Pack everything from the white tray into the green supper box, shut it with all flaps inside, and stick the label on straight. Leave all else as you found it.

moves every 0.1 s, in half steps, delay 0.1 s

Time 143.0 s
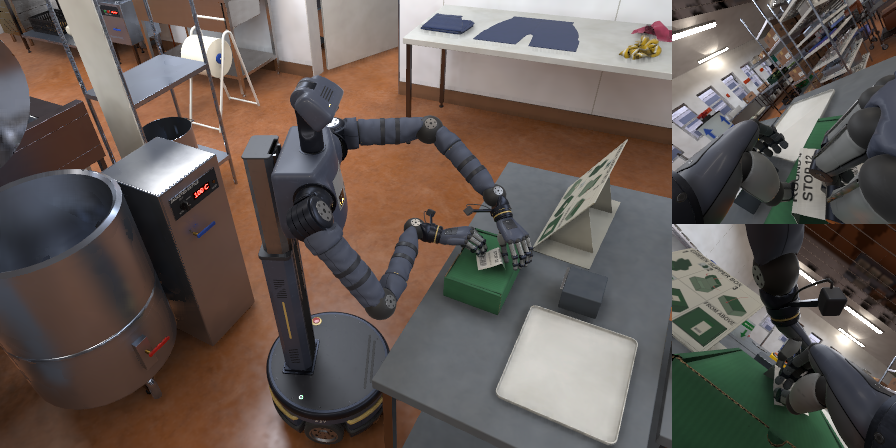C539 R595790566568569475564428475004t515538624i521556626m504557625r488557622l472559609e510786512 L615788548509591460480541589050t515486624i521421625m504421625r488420622l473418609e565721645

hold
L503514497
L503510497
L503506499
L503502499
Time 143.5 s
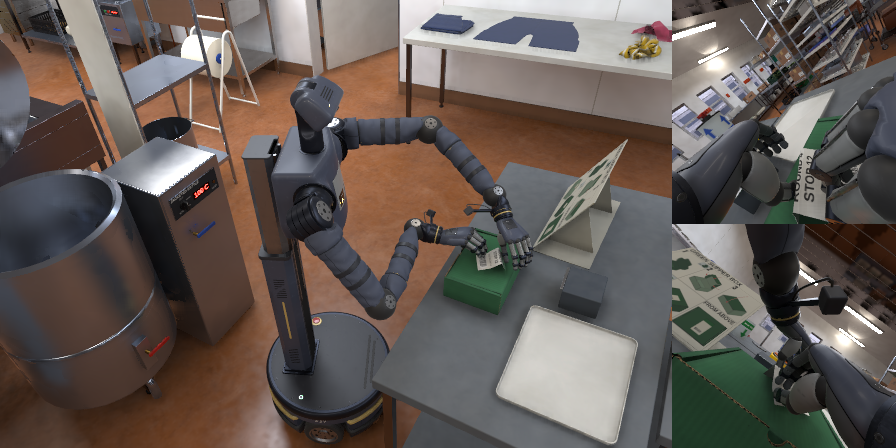C539 R595790566568569475564428475004t515538624i521556626m504557625r488557622l472559609e510786512 L615788548509591460480541589050t515486624i521421625m504421625r488420622l473418609e565721645

L503500497t498500501
L506500496
L506500496
hold
hold
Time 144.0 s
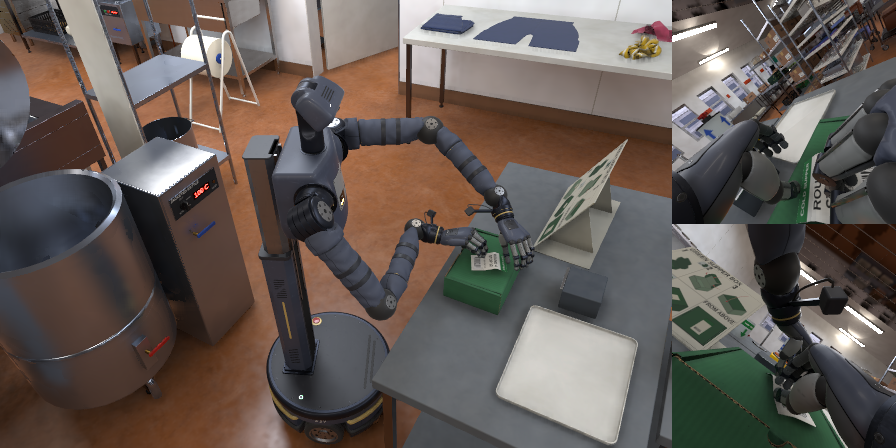C539 R596790566568569475565428475004t515538624i521556626m504557625r488557622l472559609e510786512 L616788547509591459480542589050t514486625i521421625m504421625r488420622l473418609e565721644

Lt500500499
hold
R501498498 Lt501500499
R495492490499500502500
R489488477
